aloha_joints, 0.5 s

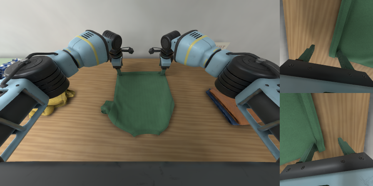R joints 119 11 -91 44 82 -76 -56, 731 -145 828, 23 0 -97, 97 0 23, 75. L joints 119 9 -89 42 80 -77 -56, 730 131 829, 23 -1 -97, -97 0 -23, 75. Torso joints 332. Base. Head 0 52. Camera 213 0 1226, 62 0 -79, 0 -100 0
[2.069, 0.158, -1.548, 0.737, 1.397, -1.337, -0.972, 0.68, 2.079, 0.192, -1.583, 0.761, 1.424, -1.321, -0.978, 0.68, 0.332, 0.000, 0.000, 0.000, 0.001, 0.906]

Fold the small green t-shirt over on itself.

[2.066, 0.112, -1.541, 0.636, 1.350, -1.246, -1.013, 0.68, 2.073, 0.155, -1.576, 0.679, 1.375, -1.229, -1.009, 0.68, 0.332, 0.000, 0.000, 0.000, 0.004, 0.906]
